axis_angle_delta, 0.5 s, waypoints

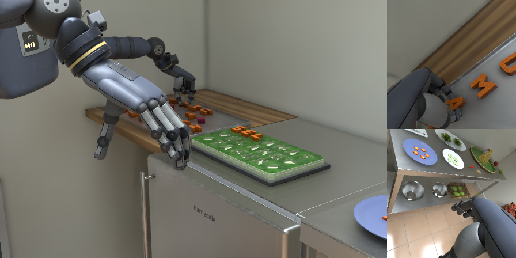R 473 -387 252, 0 0 -100, 100 0 0, 96, tips 15 -12 123, 21 106 124, 4 106 125, -13 107 122, -28 104 102. L 268 759 25, 0 0 -100, -73 -69 0, 8, tips 15 -30 125, 15 -63 126, 7 -43 74, -10 -40 66, -22 -39 59. Base. Camera 696 -1068 510, -20 93 -30, 98 21 -2

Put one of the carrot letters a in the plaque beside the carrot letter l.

right position: 0.0 0.0 0.0
left position: 1.8 -2.4 3.4; rotation: -0.01 0.00 1.00 9.3; gripper: 0.0; thumb: 0.1 -0.8 -0.2; index: 0.1 0.7 -0.2; middle: 0.0 0.0 -0.5; ring: 0.0 0.0 -0.5; little: 0.1 0.0 -0.5
base: 0.0 0.0 0.0
